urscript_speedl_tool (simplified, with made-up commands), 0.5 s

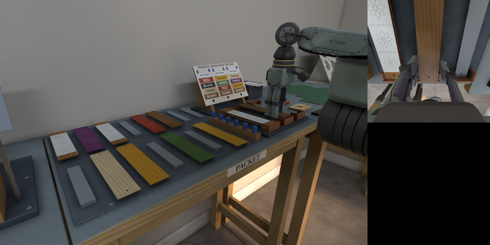R 324 224 695, 0 100 0, 80 0 60, 45. Base. Camera 260, 0 36 93, 100 1 0

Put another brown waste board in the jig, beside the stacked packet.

speedl(in_tool([0.000, 0.000, 0.026, 0.00, 0.00, 0.00]), a=5)
rq_move(128)
set_base([0.000, 0.000, 0.000])
